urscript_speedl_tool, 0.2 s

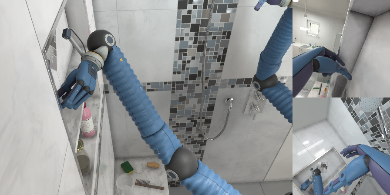R 326 360 907, -86 7 -51, -52 -18 84, 116, tips 15 -27 139, 23 111 142, 6 111 142, -11 112 137. L -250 493 522, -72 47 -50, -48 18 86, 20, tips 16 -15 144, 15 -64 142, 6 -36 80, -9 -31 71. Camera 2263, 0 67 74, 100 1 0

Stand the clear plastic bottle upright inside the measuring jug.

speedl(in_tool([0.000, 0.000, 0.000, 0.00, 0.00, 0.00]), a=5) # right
rq_move(0) # right
set_thumb([0.000, 0.000, 0.000]) # right
set_index([0.000, 0.000, 0.000]) # right
set_middle([0.000, 0.000, 0.000]) # right
set_ring([0.000, 0.000, 0.000]) # right
speedl(in_tool([0.000, 0.000, 0.000, 0.05, -0.01, -0.02]), a=5) # left
rq_move(252) # left
set_thumb([-0.001, -0.015, 0.001]) # left
set_index([0.000, 0.018, 0.000]) # left
set_middle([0.000, 0.000, 0.000]) # left
set_ring([0.000, 0.000, 0.000]) # left
